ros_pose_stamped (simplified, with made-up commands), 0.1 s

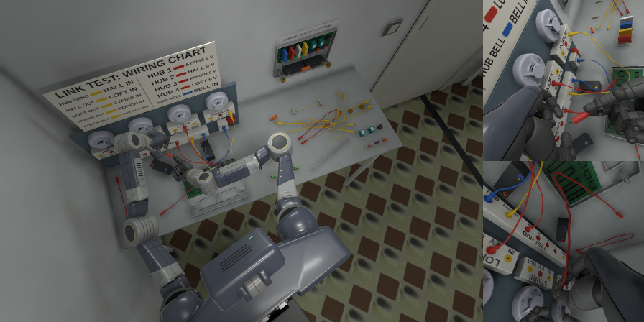R 607 -24 298, 99 11 4, 0 30 -95, 0, tips 15 39 125, 16 54 126, 6 45 64, -10 42 57, -22 42 51. L 652 4 322, -12 13 -98, -45 88 17, 13, tips 17 -27 106, 17 -67 108, 6 -44 74, -10 -41 65, -22 -39 59. Base. Camera 48 -6 1474, 30 -19 -93, -58 -81 -3
right_pose: {position: {x: 0.6067, y: -0.0244, z: 0.2982}, orientation: {x: -0.442, y: 0.535, z: -0.394, w: 0.603}}
right_gripper: {position: 0.0000}
right_thumb: {thumb_x: 0.0147, thumb_y: 0.0385, thumb_z: 0.1250}
right_index: {index_x: 0.0162, index_y: 0.0544, index_z: 0.1263}
right_middle: {middle_x: 0.0061, middle_y: 0.0451, middle_z: 0.0638}
right_ring: {ring_x: -0.0100, ring_y: 0.0417, ring_z: 0.0570}
right_little: {little_x: -0.0218, little_y: 0.0416, little_z: 0.0513}
left_pose: {position: {x: 0.6515, y: 0.0042, z: 0.3220}, orientation: {x: 0.233, y: -0.968, z: -0.078, w: 0.041}}
left_gripper: {position: 0.0134}
left_thumb: {thumb_x: 0.0171, thumb_y: -0.0269, thumb_z: 0.1062}
left_index: {index_x: 0.0172, index_y: -0.0669, index_z: 0.1080}
left_middle: {middle_x: 0.0065, middle_y: -0.0438, middle_z: 0.0740}
left_ring: {ring_x: -0.0099, ring_y: -0.0407, ring_z: 0.0655}
left_little: {little_x: -0.0216, little_y: -0.0394, little_z: 0.0594}
base: {forward: 0.0000, left: 0.0000, turn_left: 0.000}

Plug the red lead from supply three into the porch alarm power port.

right_pose: {position: {x: 0.6065, y: -0.0243, z: 0.2982}, orientation: {x: -0.443, y: 0.535, z: -0.394, w: 0.602}}
right_thumb: {thumb_x: 0.0159, thumb_y: 0.0481, thumb_z: 0.1222}
right_index: {index_x: 0.0181, index_y: 0.0427, index_z: 0.1223}
right_middle: {middle_x: 0.0061, middle_y: 0.0443, middle_z: 0.0645}
right_ring: {ring_x: -0.0105, ring_y: 0.0411, ring_z: 0.0575}
right_little: {little_x: -0.0215, little_y: 0.0416, little_z: 0.0512}
left_pose: {position: {x: 0.6433, y: 0.0290, z: 0.3203}, orientation: {x: 0.301, y: -0.950, z: -0.072, w: 0.034}}
left_gripper: {position: 0.0135}
left_thumb: {thumb_x: 0.0172, thumb_y: -0.0269, thumb_z: 0.1063}
left_index: {index_x: 0.0169, index_y: -0.0667, index_z: 0.1079}
left_middle: {middle_x: 0.0065, middle_y: -0.0438, middle_z: 0.0742}
left_ring: {ring_x: -0.0099, ring_y: -0.0407, ring_z: 0.0661}
left_little: {little_x: -0.0214, little_y: -0.0393, little_z: 0.0588}
